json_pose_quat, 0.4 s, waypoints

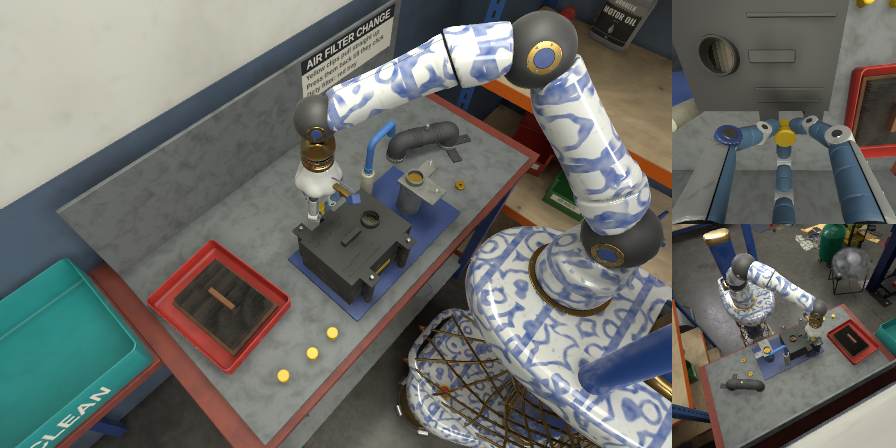R 523 233 1002, 0 0 -100, 50 87 0, 14, tips 0 -14 145, 14 8 146, -13 8 146. Base. Camera 161 575 1725, 36 -39 -85, -73 -69 1
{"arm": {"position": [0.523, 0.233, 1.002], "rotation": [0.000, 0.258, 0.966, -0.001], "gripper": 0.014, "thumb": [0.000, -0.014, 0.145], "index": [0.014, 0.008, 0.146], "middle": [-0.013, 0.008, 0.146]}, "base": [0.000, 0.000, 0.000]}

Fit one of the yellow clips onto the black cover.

{"arm": {"position": [0.537, 0.206, 0.992], "rotation": [0.001, 0.258, 0.966, -0.003], "gripper": 0.000, "thumb": [0.000, -0.002, 0.140], "index": [-0.004, -0.001, 0.136], "middle": [0.003, -0.001, 0.136]}}
